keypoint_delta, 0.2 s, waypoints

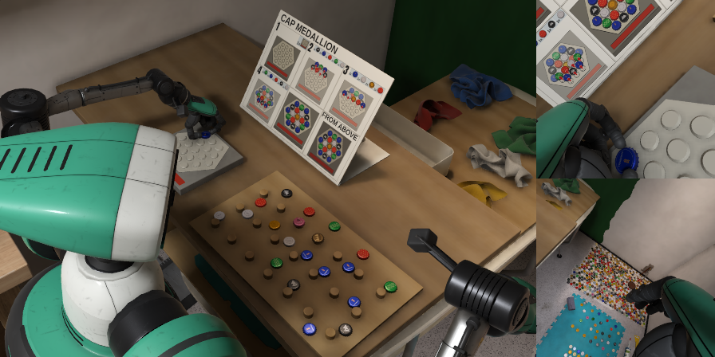R 297 688 410, 0 100 0, 82 0 57, 96, tips 15 -12 123, 21 106 124, 4 106 125, -13 107 122, -28 104 102. L -166 1029 1216, -2 100 -2, -89 -2 -45, 13, tips 17 -27 106, 18 -65 108, 6 -44 67, -10 -41 60, -21 -40 54. Base. Camera 1914, 0 70 71, 100 0 0

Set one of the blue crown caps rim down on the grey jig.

R500500500 L500495500495501498505501503t499504500i499495500m500500501r500500501l500500501 B500500500
